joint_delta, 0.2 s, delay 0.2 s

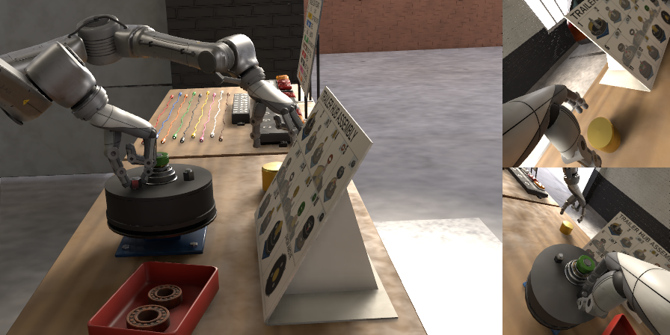R joints 114 58 -102 133 65 -56 90, 557 -40 140, 0 1 -100, 93 36 0, 5, tips 16 35 134, 17 66 135, 7 48 73, -11 44 64. L joints 94 58 -92 75 103 -46 7, 818 276 102, -1 0 -100, -88 48 1, 88, tips 10 1 134, 26 -103 135, 7 -103 136, -11 -43 71. Torso joints 543. Base. Camera 790 -1103 487, -2 95 -30, 100 1 -4

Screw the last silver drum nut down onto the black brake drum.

R568363498449667241933495t502519494i503485494m500500495r500501497 L500499500499500500500501t500500500i500500500m500500500r500500500 B500500500
